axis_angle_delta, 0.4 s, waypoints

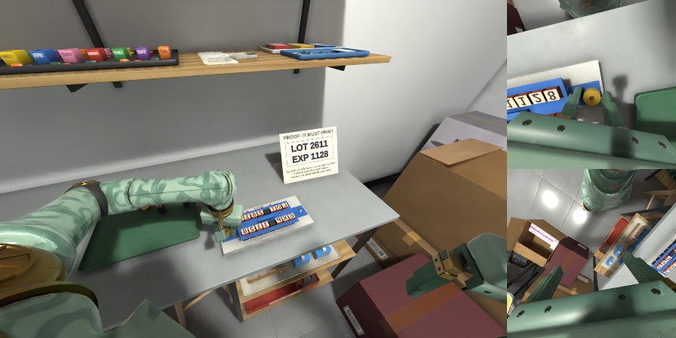R 328 -199 1057, -1 0 -100, 0 100 0, 110. L 375 238 842, 0 0 -100, -34 94 0, 37. Base. Head 26 40. Camera 158 37 1344, 69 33 -64, 43 -90 0

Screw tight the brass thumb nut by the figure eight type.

right position: 0.0 0.0 0.0; rotation: 0.26 -0.96 -0.05 0.4
left position: 0.0 0.1 0.0; rotation: 0.01 0.00 1.00 19.8; gripper: 0.0
base: 0.0 0.0 0.0
head: -0.1 0.0
